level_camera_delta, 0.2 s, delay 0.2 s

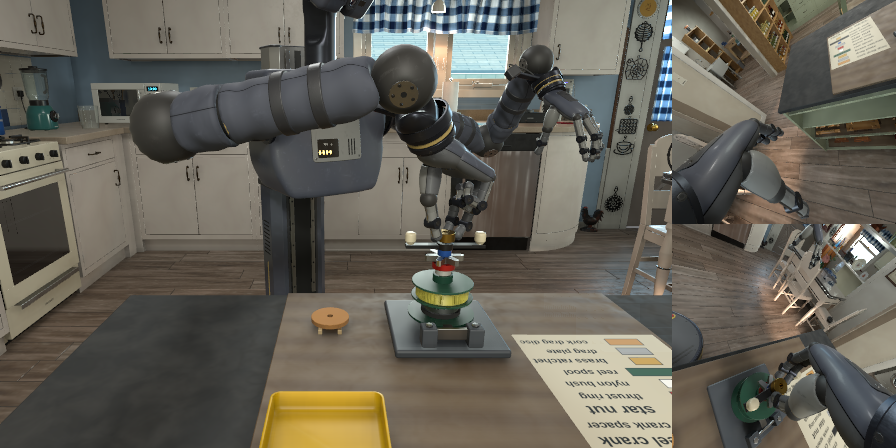R 150 183 596, 0 100 0, 82 0 58, 18, tips 16 30 124, 24 63 126, 6 63 126, -10 42 56, -22 41 51. L 498 132 1004, 0 100 0, -51 0 86, 96, tips 15 12 123, 21 -106 124, 4 -106 125, -13 -107 122, -28 -104 102. Base. Camera 344, 0 28 96, 100 0 0

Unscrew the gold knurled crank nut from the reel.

R500500500500486500504t500497500i500502500m500503500r500500500l501499501 L500501500 B500500500
